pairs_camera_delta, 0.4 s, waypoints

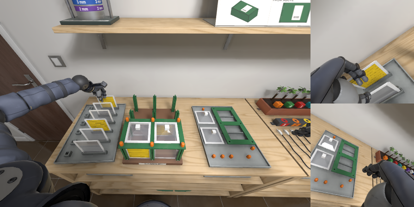R 467 138 350, 0 72 70, 31 -66 68, 96, tips 15 -12 123, 21 106 124, 4 106 125, -13 107 122, -28 104 102. L -351 -34 766, 0 72 70, 4 69 -72, 20, tips 15 -29 124, 24 -64 125, 6 -65 126, -10 -40 66, -22 -39 59. Base. Head 18 44. Camera 693, 0 -72 -70

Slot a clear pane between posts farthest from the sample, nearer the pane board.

R: position x=+0 y=+0 z=+1 rotation rx=+0.0 ry=-0.2 rz=-0.5 thumb thumb_x=+0 thumb_y=+0 thumb_z=+0 ring ring_x=+0 ring_y=+0 ring_z=+0 little little_x=+0 little_y=+0 little_z=+0 | L: position x=-13 y=+3 z=+0 rotation rx=+0.0 ry=-0.1 rz=+0.0 grip=-1 thumb thumb_x=+0 thumb_y=+0 thumb_z=+0 index index_x=+0 index_y=+0 index_z=+0 middle middle_x=+0 middle_y=+0 middle_z=+0 ring ring_x=+0 ring_y=+0 ring_z=+0 little little_x=+0 little_y=+0 little_z=+0 | base forward=+0 left=+0 turn_left=+0.0 | head pan=-0.1 tilt=+0.0
